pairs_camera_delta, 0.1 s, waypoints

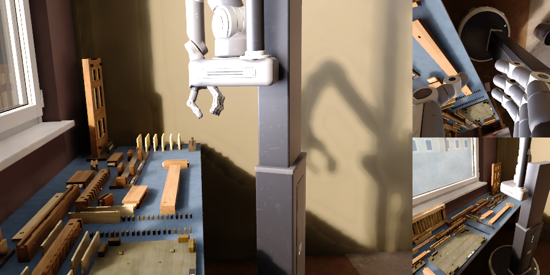R 4 -108 1694, 17 97 -15, 91 -21 -36, 45, tips 0 -36 175, 30 33 178, 0 33 178, -30 33 178. Base. Camera 529, -4 -98 -21

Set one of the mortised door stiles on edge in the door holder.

position x=-20 y=+19 z=-37 rotation rx=-5.0 ry=-16.3 rz=-0.9 grip=+4 thumb thumb_x=+0 thumb_y=-2 thumb_z=+1 index index_x=+0 index_y=+3 index_z=+0 middle middle_x=+0 middle_y=+3 middle_z=+0 ring ring_x=+0 ring_y=+3 ring_z=+0 | base forward=+0 left=+0 turn_left=+0.0
